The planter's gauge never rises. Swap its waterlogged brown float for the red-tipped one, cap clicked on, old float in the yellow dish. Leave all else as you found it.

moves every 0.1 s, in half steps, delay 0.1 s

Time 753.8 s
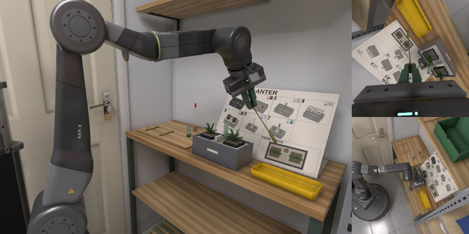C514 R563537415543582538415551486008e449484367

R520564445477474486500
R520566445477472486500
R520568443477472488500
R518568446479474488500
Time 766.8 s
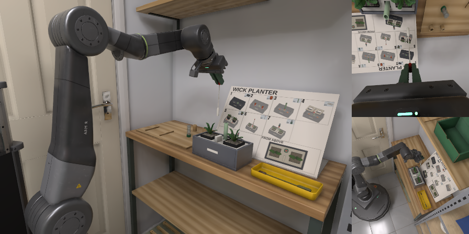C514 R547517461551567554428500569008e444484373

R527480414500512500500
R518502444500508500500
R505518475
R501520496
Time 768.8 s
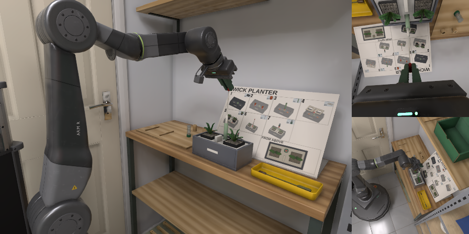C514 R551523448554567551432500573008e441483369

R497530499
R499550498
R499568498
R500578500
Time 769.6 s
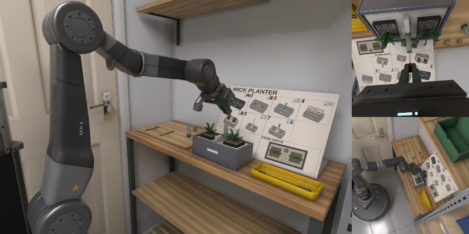C514 R551549449554567551432500573008e444484371

R499528498
R499512496
hold
hold
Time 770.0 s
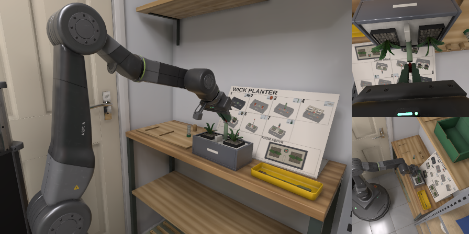C514 R551553449554567551432499573008e445484372

hold
R499498498500500500524
hold
hold
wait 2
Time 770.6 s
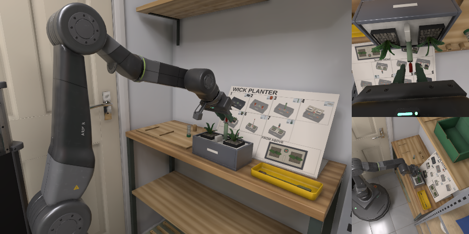C514 R551553449554567551432499573032e445484372

hold
hold
hold
hold
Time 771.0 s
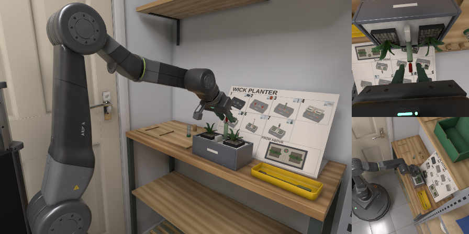C514 R551553449554567551432499573032e445484372

hold
R491488490
R479476486
R456462495500496500500
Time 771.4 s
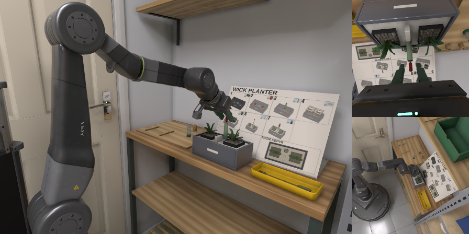C514 R549551447554567551432499573032e443483370

R440458515498490501500
R433466547498486501500
R436484577500482500500
R439500593500480500500
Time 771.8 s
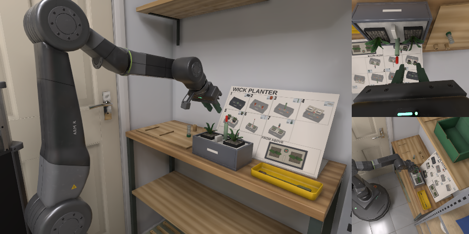C514 R536544457549568555425500566032e438482367

R441512592500478500504
R443530585501480502500
R446546580501482502508
R450564575500482500500
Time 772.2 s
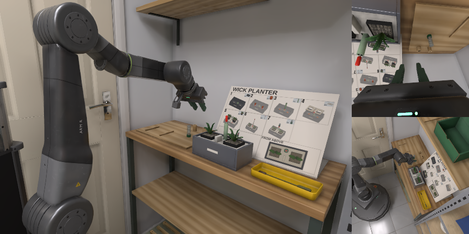C514 R524550476540568561416500555033e440484375

R454572567500484500511
R459578557501486502500
R465576549501488502500
R476558535500492500500
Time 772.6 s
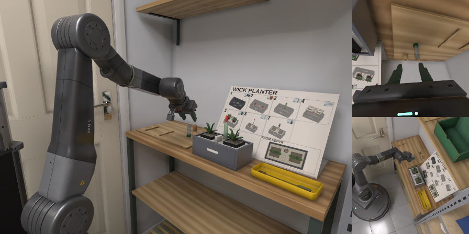C514 R515567489533569564411500546044e444486386

R483538520500494500500
R492518507
R496504501500498500503
hold
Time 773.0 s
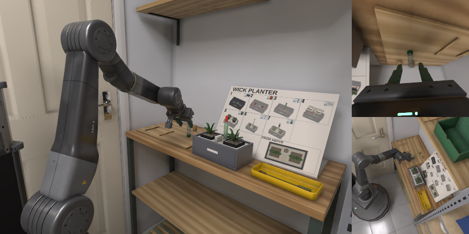C514 R513572493531569565410500543044e445488389

hold
hold
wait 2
R504508505
R509518516500502500495
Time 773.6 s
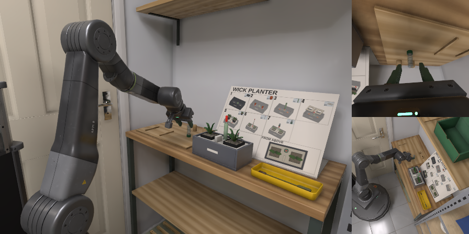C514 R513572493531569565410500543047e445488390

R515530527
R517536534502500499489
R519540538
R518538536
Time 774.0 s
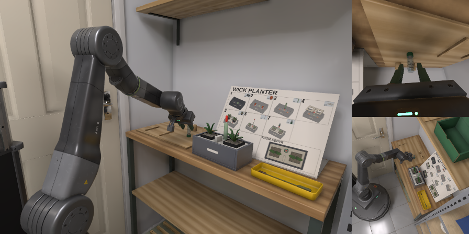C514 R516579499532569565410500544036e450492399

R512528525
R507516515
R504506507
hold
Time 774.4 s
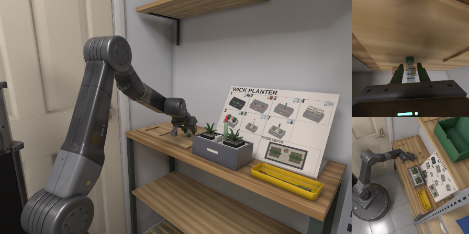C514 R519585505532569565410500544036e452495404

hold
R499498498500500500464
hold
hold
hold
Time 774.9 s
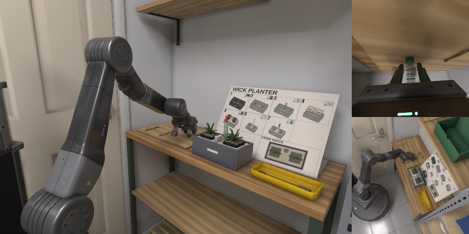C514 R519585505532569565410500544019e452495404

hold
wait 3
R499484498
R501464497
R506434492500502500500
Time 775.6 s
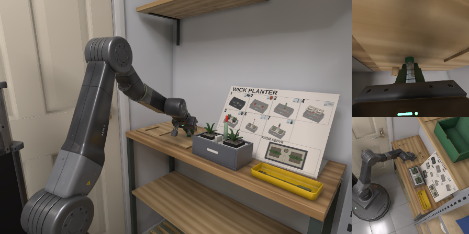C514 R519583505532569565410500544019e452494403

R514414485500504500500
R538416467500508500500
R560430451500512500500
R572442441500516500500
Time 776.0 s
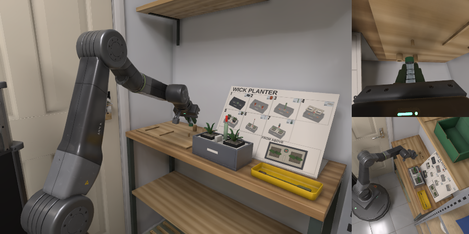C514 R523568501534569564411500546019e450491397

R574446434500518500500
R569448427500518500500
R561448422500516500500
R551450416500516500500
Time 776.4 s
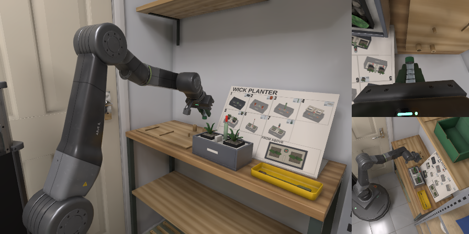C514 R540555486542569559419500558019e451488388

R545450412500516500500
R537452406499516498500
R532454404499516498500
R528456405500516500500
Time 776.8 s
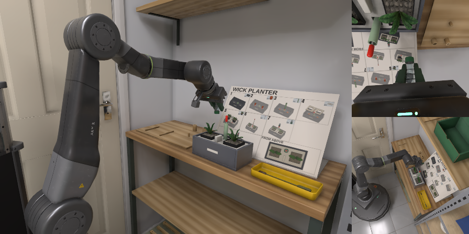C514 R549545466549568554426500567019e448485378

R527466414498514501500
R518492444498510501500
R507518475
R502518493
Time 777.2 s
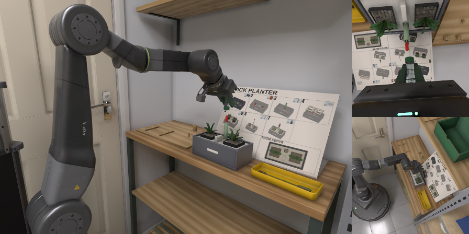C514 R553541452553569549432500573019e446484373

hold
R499500498
hold
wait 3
R497510499
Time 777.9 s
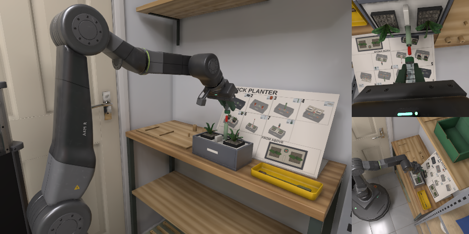C514 R554542451553569549432500573019e446484373

R497524499
R499536498
R499540498
R499532498
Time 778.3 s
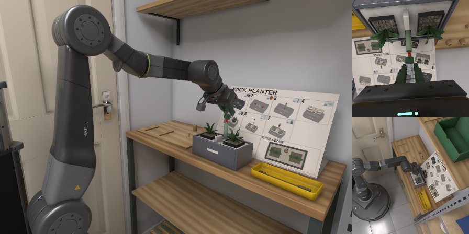C514 R554550451553569549432500573019e447484374

R497520499
R497512499
R499508496
R499504496
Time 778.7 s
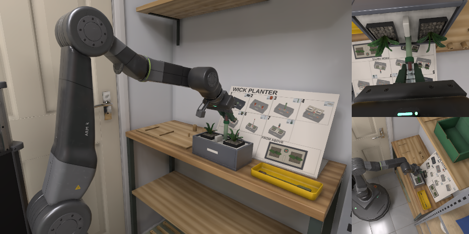C514 R554553451553569549432500573019e448485375

hold
hold
R499504498
R499512498
R499516498
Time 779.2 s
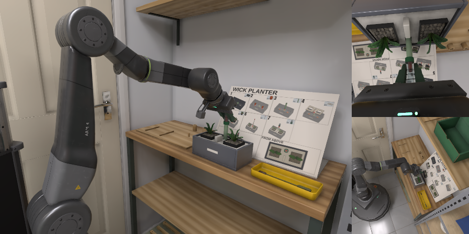C514 R554554451553569549432500573019e448485375

R499514498
R499516498
R499520498
R499522498
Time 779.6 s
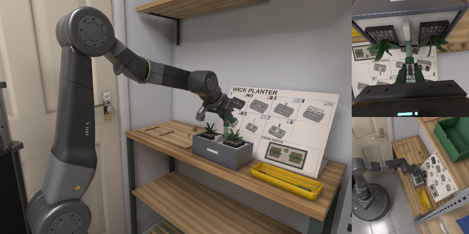C514 R553555451553568550432500573019e448485375

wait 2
R501520497
R501514497
R499506498
R499502498
R499498498
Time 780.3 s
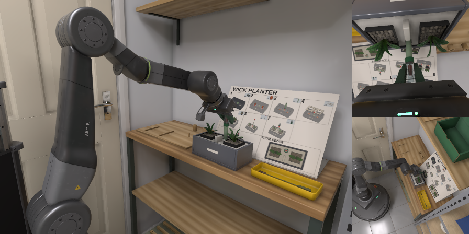C514 R554555451553569550432500573019e448485375

hold
hold
R499496498500500500526
hold
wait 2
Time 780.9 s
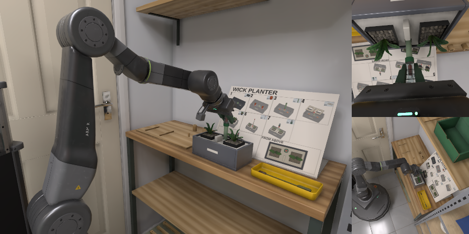C514 R554555451553569550432500573019e448485375

hold
hold
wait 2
R493492492
R484480484500500500503
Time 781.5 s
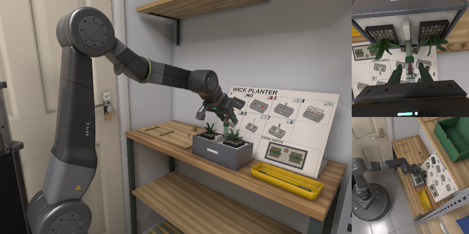C514 R553555451553569549432500573045e448485375

R472460471
R463444464500500500518
R463428464
R470418472500500500520
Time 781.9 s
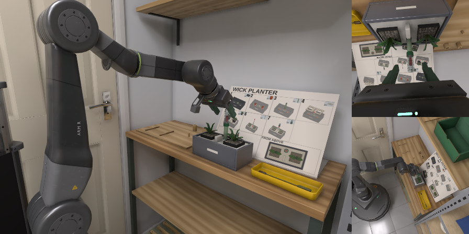C514 R546543444553569550432500573063e439483367

R479416480
R485420486500500500508
R491440490
R494462494
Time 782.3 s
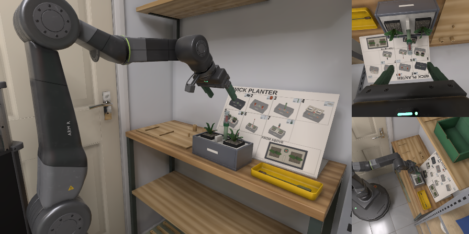C514 R543527441553569550432500573090e434482362

R497484497
R499494498
hold
hold
hold
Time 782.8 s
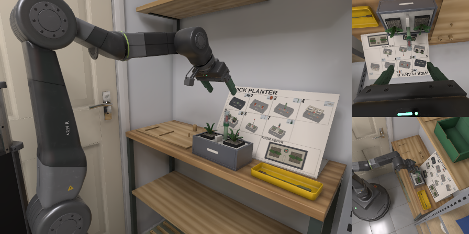C514 R543525441553569550432500573090e434482362

hold
hold
R497500499
hold
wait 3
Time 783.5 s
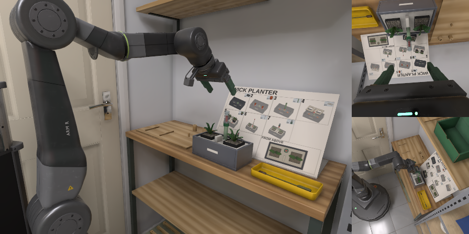C514 R542525441553569549432500573090e434482362

hold
hold
hold
hold
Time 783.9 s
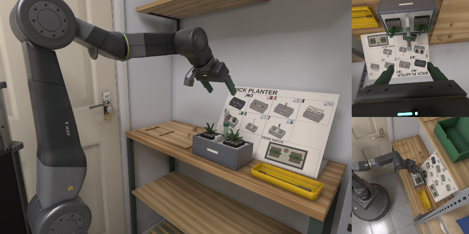C514 R542525441553569550432500573090e434482362

hold
hold
hold
hold
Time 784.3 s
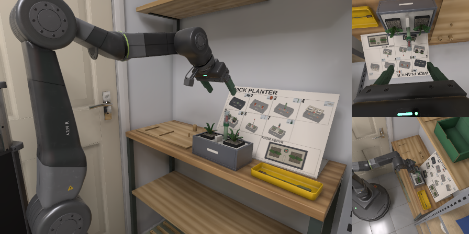C514 R542525441553569550432500573090e434482362

done
